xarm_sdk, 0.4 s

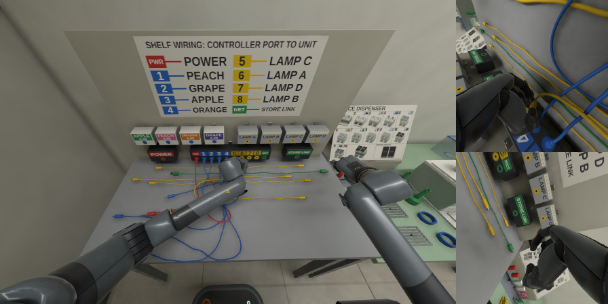R 481 -465 141, 26 -53 -81, 96 22 17, 16, tips 17 24 107, 26 68 109, 6 44 75, -13 41 67. L 630 -39 44, 77 36 -53, -16 91 39, 1, tips 18 -32 108, 25 -55 109, 6 -45 62, -14 -43 56. Base. Camera 132 -2 616, 71 -2 -70, -3 -100 0
right.set_servo_cartesian([480.5, -464.9, 141.2, 167.9, 34.3, 95.8])
right.set_gripper_position(138)
right.move_thumb(17.2, 23.8, 107.4)
right.move_index(25.9, 68.3, 109.0)
right.move_middle(5.6, 43.5, 74.7)
right.move_ring(-13.1, 40.6, 66.8)
left.set_servo_cartesian([630.3, -39.3, 43.8, 143.8, 49.2, 161.2])
left.set_gripper_position(12)
left.move_thumb(18.0, -32.3, 107.7)
left.move_index(24.7, -55.4, 109.2)
left.move_middle(5.6, -45.0, 62.2)
left.move_ring(-13.6, -43.4, 55.7)
base.move(0.0, 0.0, 0.0)

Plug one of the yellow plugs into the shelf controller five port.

right.set_servo_cartesian([480.5, -464.7, 141.2, 167.9, 34.3, 95.8])
right.set_gripper_position(139)
right.move_thumb(16.9, 23.0, 107.8)
right.move_index(26.0, 68.3, 108.9)
right.move_middle(5.6, 43.5, 74.8)
right.move_ring(-13.2, 40.6, 66.9)
left.set_servo_cartesian([630.4, -39.0, 43.7, 143.8, 49.2, 161.2])
left.set_gripper_position(0)
left.move_thumb(20.2, -41.5, 103.7)
left.move_index(23.7, -44.4, 101.4)
left.move_middle(5.6, -45.0, 63.2)
left.move_ring(-13.5, -43.0, 56.1)
